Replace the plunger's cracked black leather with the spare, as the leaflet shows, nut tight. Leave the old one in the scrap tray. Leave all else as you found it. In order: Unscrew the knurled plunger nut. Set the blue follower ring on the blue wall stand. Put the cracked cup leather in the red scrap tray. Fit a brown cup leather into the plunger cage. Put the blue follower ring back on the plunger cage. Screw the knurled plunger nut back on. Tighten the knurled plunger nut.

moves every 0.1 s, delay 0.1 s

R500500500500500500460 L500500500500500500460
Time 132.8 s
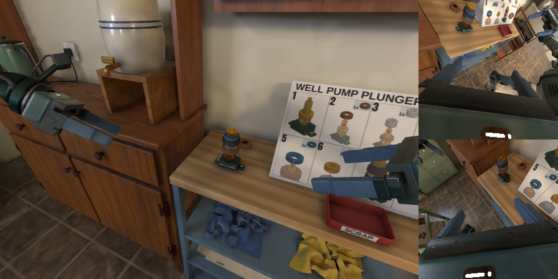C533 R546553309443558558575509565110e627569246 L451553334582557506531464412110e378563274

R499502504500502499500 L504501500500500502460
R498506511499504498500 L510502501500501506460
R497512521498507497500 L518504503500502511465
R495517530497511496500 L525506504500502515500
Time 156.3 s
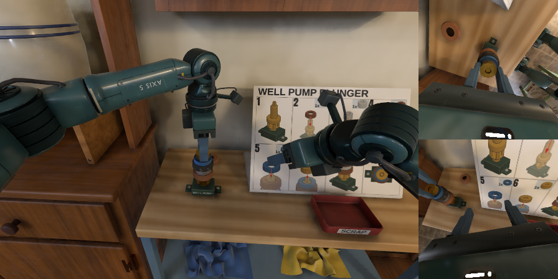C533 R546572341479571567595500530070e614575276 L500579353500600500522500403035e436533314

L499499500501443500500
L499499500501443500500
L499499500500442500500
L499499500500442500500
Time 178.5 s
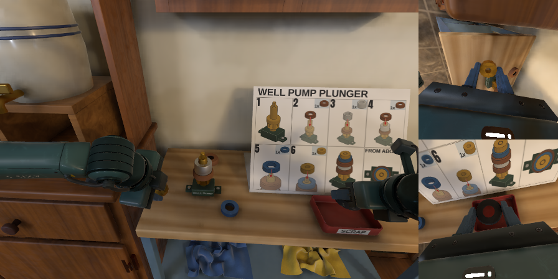C533 R585594331503575567600500495054e634564239 L473596339514585551517448583035e393539294

R505513499
R500508500
R500506500
hold
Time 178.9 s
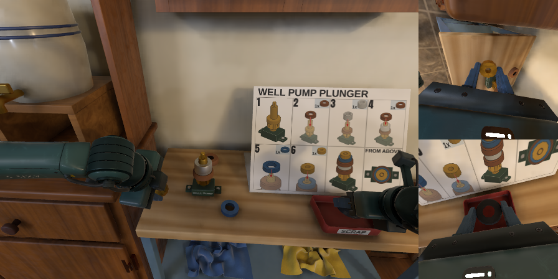C533 R587598330504574567600500494054e635564238 L473596339514585551517448583035e393539294

hold
hold
R497506501
R496512503
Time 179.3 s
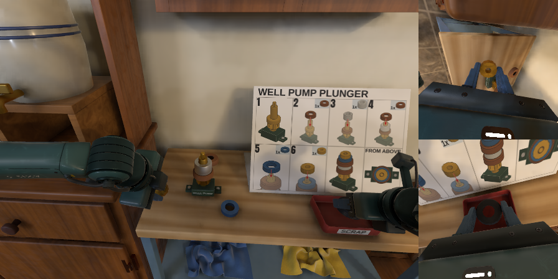C533 R586599330504574567600500494054e634565238 L473596339514585551517447583035e393539294

R497518502
R499519501
R500514500
R500508500
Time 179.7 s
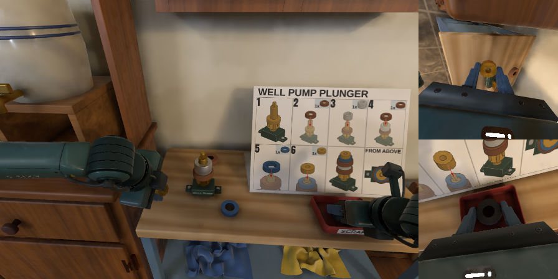C533 R586606331504574567600500494054e633568238 L473596339514585551517448583035e393539294

R500503500
hold
R500500500
hold
R500500500500500500528
hold
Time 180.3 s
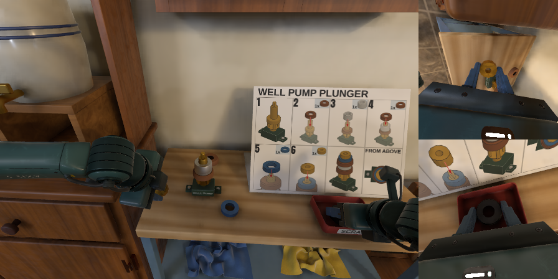C533 R586607331504574567600500494054e633569238 L473596339514585551517448583035e393539294

hold
hold
hold
hold
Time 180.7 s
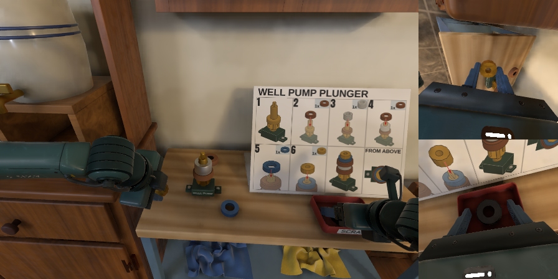C533 R586607331504574567600500494082e633569238 L473596339514585551517448583035e393539294

R500499500
R500498500
R500496500
R500492500
R500488500
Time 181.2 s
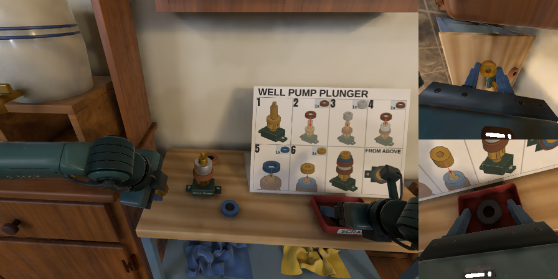C533 R586607331504574567600500494082e633569238 L473596339514585551517448583035e393539294

R500484500
R500480500
R499467500500497500500
R499455500499495500500
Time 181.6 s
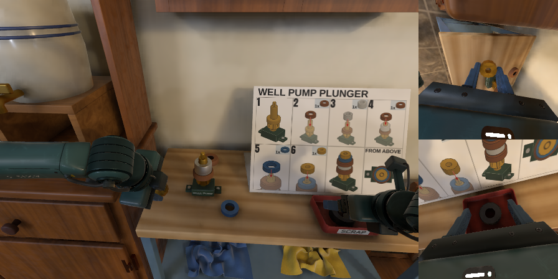C533 R586600331504574567600500494082e634567239 L473596339514585551517448583035e393539294

R497447500499493500500
R493447501499492500500
R482452503499492500500
R470458506499493500500
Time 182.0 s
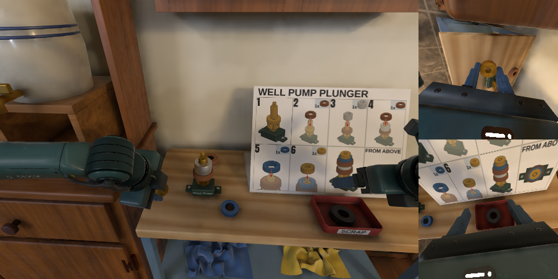C533 R583577331497575566600500505082e633563247 L473596339514585551517447583035e393539294

R458472509499493500500
R450483511500493500500
R447491513500493500500
R446495514499492500500
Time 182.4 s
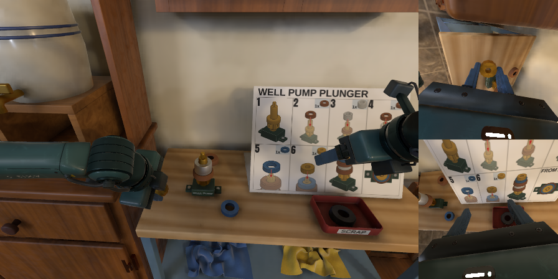C533 R565566335490576565599500515082e622568271 L473596339514585551517448583035e393539294

R447497517499492500500
R449497522500493500500
R452497528500493500500
R455497533500492500500
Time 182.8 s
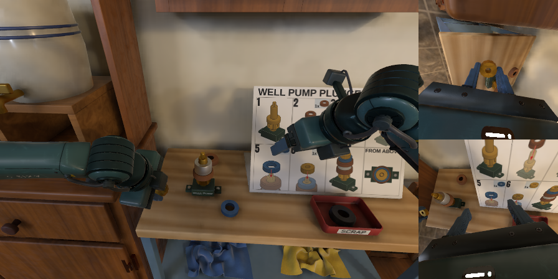C533 R546564342485576563597499525082e610568284 L473596339514585551517448583035e393539294

R460497537500492500500
R463497541500492501500
R464497543499493501500
R465498543499493500500
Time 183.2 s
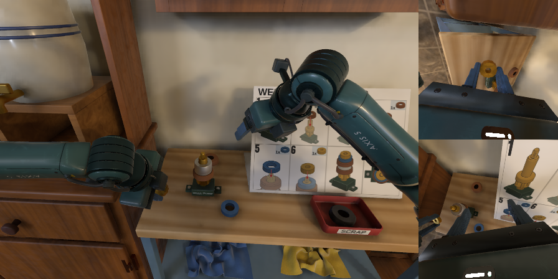C533 R528563357478577560594499535082e595564296 L473596339514585551517447583035e393539294

R465497543500492500500
R466499542501492501500
R467506541500493501500
R470517539500493501500
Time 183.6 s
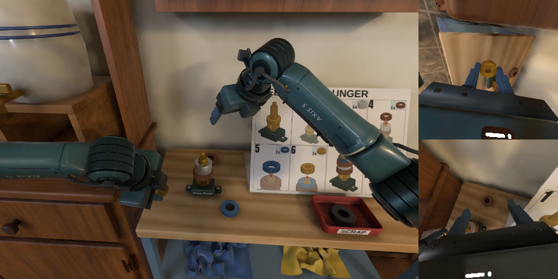C533 R513562375472578556589499546082e579558304 L473596339514585551517447583035e393539294

R477532531500492501500
R485544520500493500500
R493553510500493500500
R498555503500493501500
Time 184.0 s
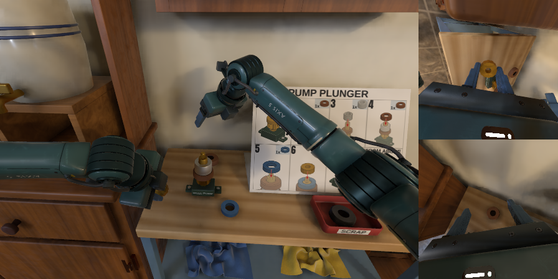C533 R502576388466579551583499556082e566560306 L473596339514585551517448583035e393539294

R501550501500494501500
R501541500500495500500
R501527499500497500500
R501516499
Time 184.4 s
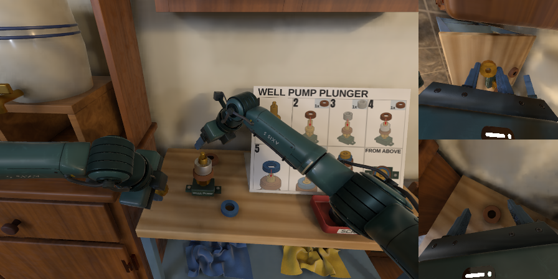C533 R501596388461579548578500563082e567568303 L473596339514585551517448583035e393539294

R501507500
R500504500
R500503500
hold
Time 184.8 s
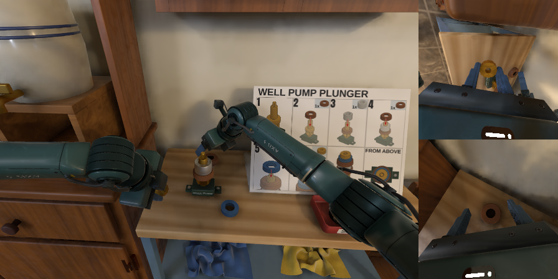C533 R501599388461579548578500563082e568570303 L473596339514585551517448583035e393539294

hold
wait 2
R500506500500500500489
R500512499
R500518499
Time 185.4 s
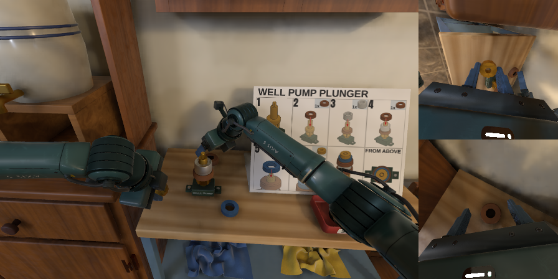C533 R501600388461579548578500563079e568570303 L473596339514585551517447583035e393539294

R501519499e498512495
R500516500
R500510500
R500504500
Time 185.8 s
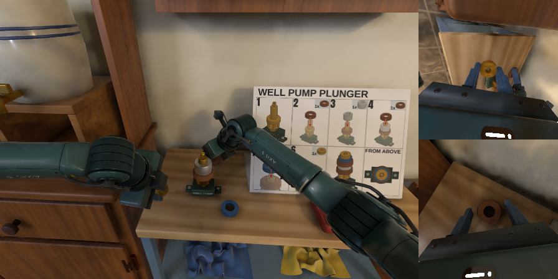C533 R501607388461579548578500563071e567574301 L473596339514585551517447583035e393539294

hold
hold
R500500500500500500460
R500500500500500500460
R500500500500500500460
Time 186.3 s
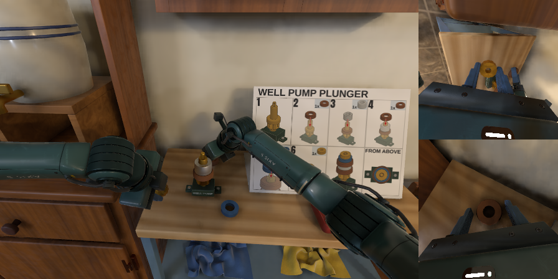C533 R501608388461579548578500563067e567575301 L473596339514585551517448583035e393539294

R500500500500500500460
R500500500500500500490
R500500500500500500490
R500500500500500500490
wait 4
R500498500
R500496500
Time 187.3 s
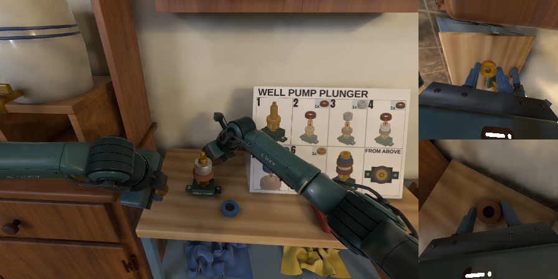C533 R501609388461579548578500563056e567574301 L473596339514585551517448583035e393539294

R500493500
R500488500
R500472499500499500500
R498456498500497500500
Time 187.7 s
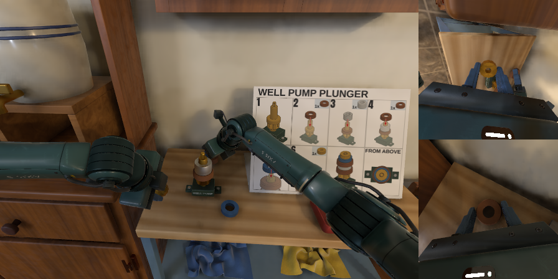C533 R501605388461579547578500563056e567572302 L473596339514585551517448583035e393539294

R494448493500497500500
R489449486500497500500
R486452479500497500500
R487456471500497500500
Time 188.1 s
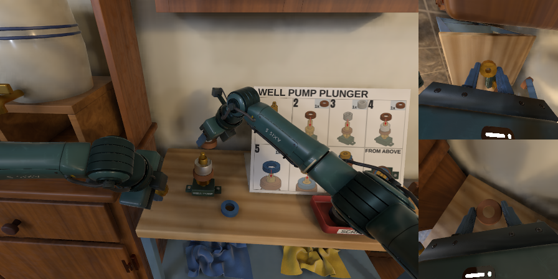C533 R498583384459579546575500566056e568563305 L473596339514585551517448583035e393539294

R492463463500497500500
R498469457500497500500
R501474454499497500500e515502497
R502482454499497500500
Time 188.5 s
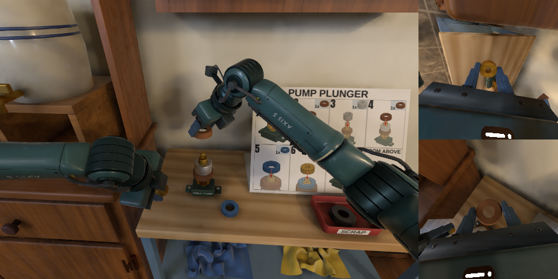C533 R496570370457578545572499569056e573561305 L473596339514585551517448583035e393539294

R501502465499497500500
R501520479499497500500
R501523491
R500515497
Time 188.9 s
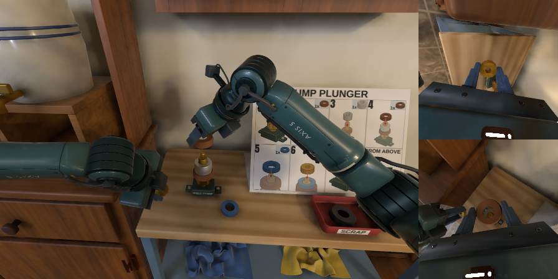C533 R496570355455579542569500572056e578567302 L473596339514585551517448583035e393539294

R500508500
R500505500
R500503500
hold
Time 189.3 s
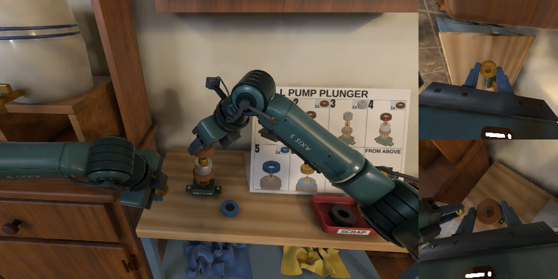C533 R496573354455579542569500572056e579568301 L473596339514585551517447583035e393539294

hold
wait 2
R500506500
R500511500
R500516500
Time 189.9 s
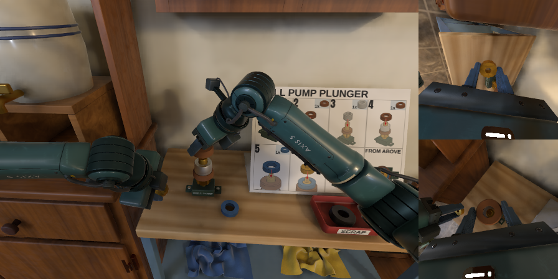C533 R496574354455579542569500572056e579569301 L473596339514585551517447583035e393539294

R500518500
R500516500
R500512500
R500508500
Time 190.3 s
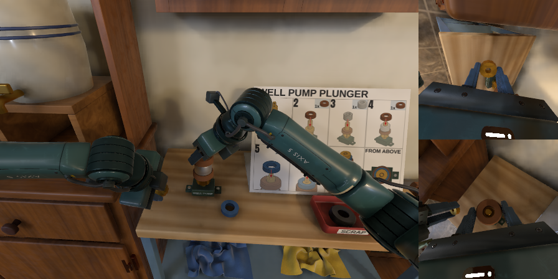C533 R496582355455579542569500572056e580573299 L473596339514585551517448583035e393539294

R500508500
R500507501
R500505500
hold
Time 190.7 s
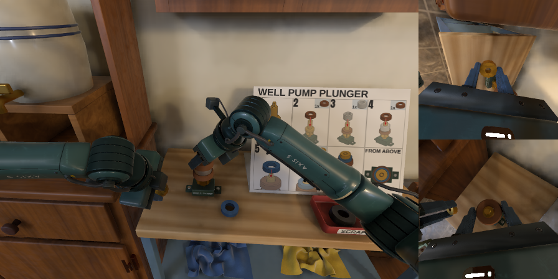C533 R496585354455579542569500572056e581574298 L473596339514585551517447583035e393539294

hold
R500501500500500500516
hold
hold
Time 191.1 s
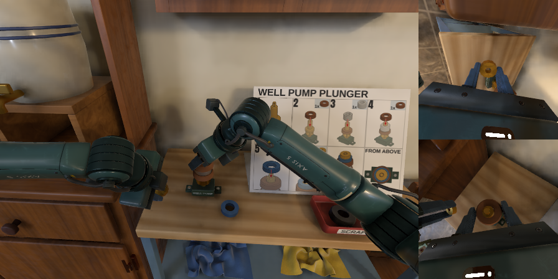C533 R496585355455579542569500572064e581574298 L473596339514585551517447583035e393539294

hold
R500499500
R500498500
R500495500
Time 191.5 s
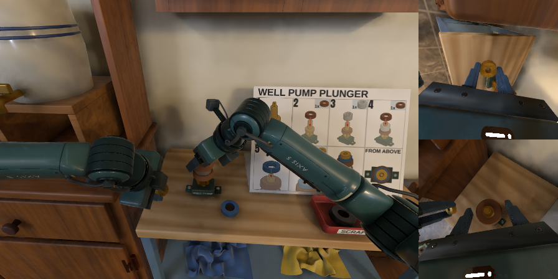C533 R496585354455579542569500572072e581574298 L473596339514585551517448583035e393539294

R499491500
R499487500
R500483500
R502481498
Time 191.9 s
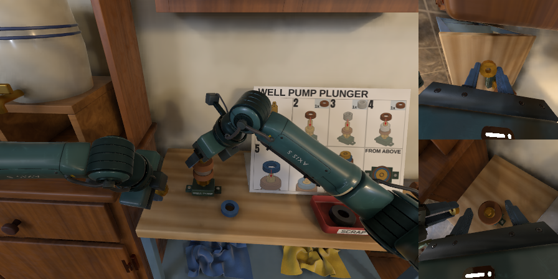C533 R496581354455579542569500572072e580572299 L473596339514585551517448583035e393539294

R510487490501499501500
R520498480502498502500
R528511474502497503500e533521479
R530520471503496503500
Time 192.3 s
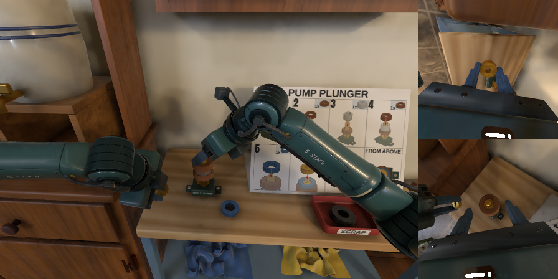C533 R503578347452576543567500574072e589574295 L473596339514585551517448583035e393539294

R528529472503496503500
R524533476502497503500
R516536484501497502500
R508533492502497501500
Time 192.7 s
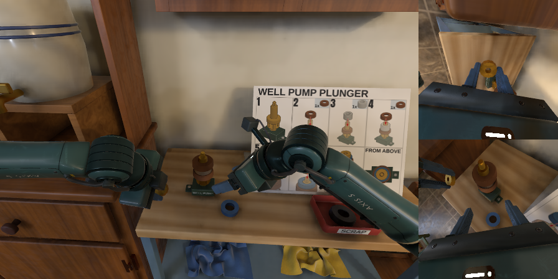C533 R513589338447573544564500577072e600582284 L473596339514585551517448583035e393539294

R502524497501498501500
R500514499
R500507500
R500505500
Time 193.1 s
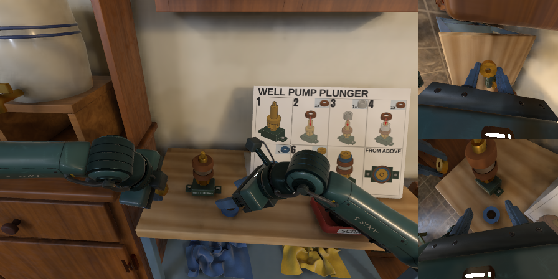C533 R514598337445572543562500578072e604587277 L473596339514585551517447583035e393539294

R500503500
hold
hold
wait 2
R500506500500500500489
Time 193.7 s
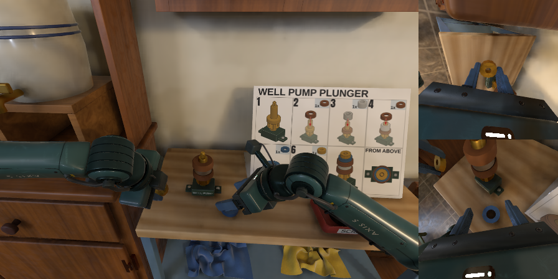C533 R514599337446572543562500578072e604587277 L473596339514585551517448583035e393539294

R500512500
R500518500
R500520500
R500516500
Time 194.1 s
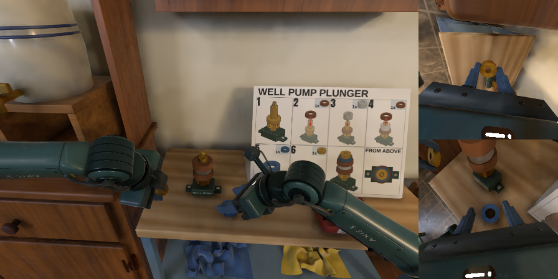C533 R514605337446572543562500578061e604590274 L473596339514585551517448583035e393539294

R501510500
R501504500
hold
hold
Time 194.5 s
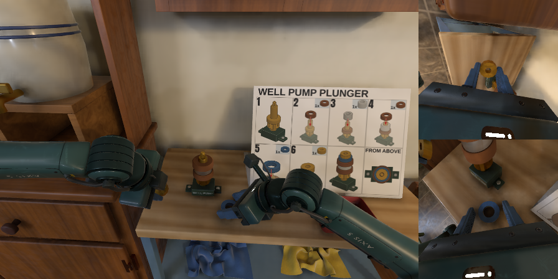C533 R514608337446572543562500578061e604590273 L473596339514585551517448583035e393539294

R500500500500500500460
R500500500500500500460
R500500500500500500460
R500500500500500500460
R500500500500500500490
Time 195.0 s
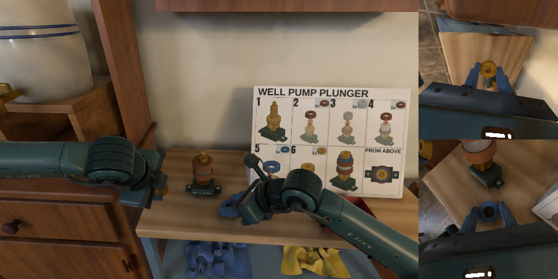C533 R514608337446572543562500578046e604590273 L473596339514585551517448583035e393539294

R500500500500500500490
R500500500500500500490
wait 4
R500498500
R500496500
R499493500
R499488500
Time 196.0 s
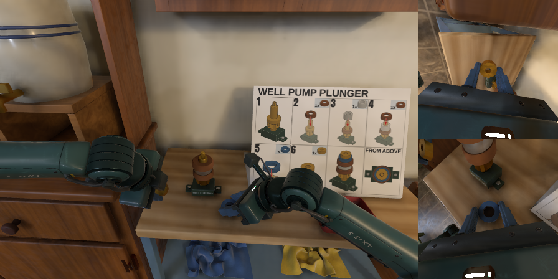C533 R514607337446572543562500578046e604590274 L473596339514585551517448583035e393539294

R500474500500501500500
R500460500500502500500
R500453500500502500500
R499451501500502500500
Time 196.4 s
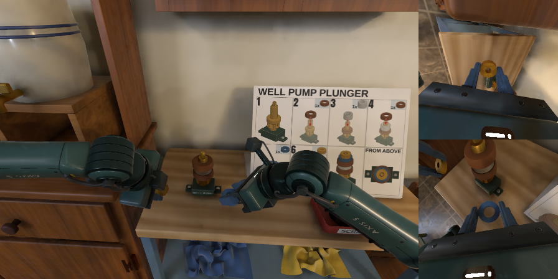C533 R514595337446572544564500577046e604587278 L473596339514585551517448583035e393539294

R496452504500502500500
R491454509500502500500
R483461517500502500500
R476469524500502500500
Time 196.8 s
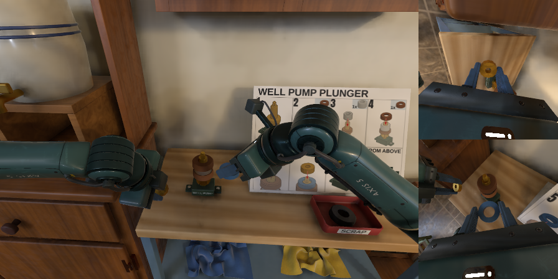C533 R511575340448572546566500575046e599578288 L473596339514585551517448583035e393539294

R470477529501502500500
R470485530501503501500
R475499524
R483511516
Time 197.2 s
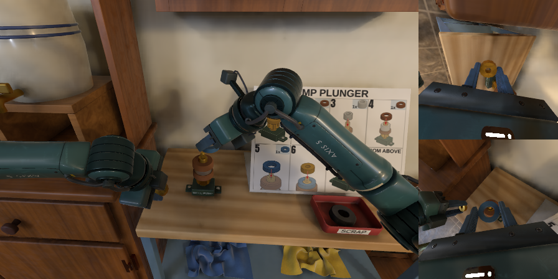C533 R498567352449572547568500573046e584569299 L473596339514585551517448583035e393539294

R492514508501501500500
R498511503
R500507500
R501505500
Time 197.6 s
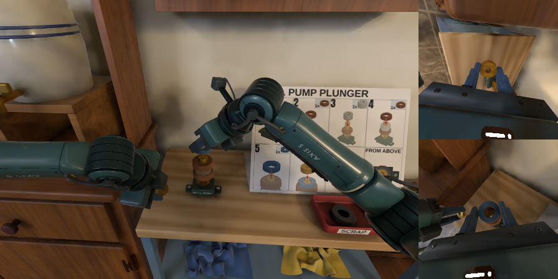C533 R496572354450572548569500572046e582571299 L473596339514585551517448583035e393539294

hold
R500501500
hold
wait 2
R500508499
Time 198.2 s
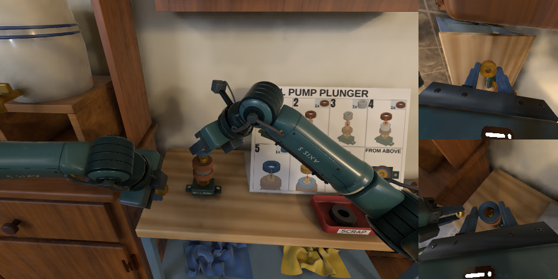C533 R496573354450572548569500572046e582572299 L473596339514585551517448583035e393539294

R500515499
R500515500
R500510500
R501508500
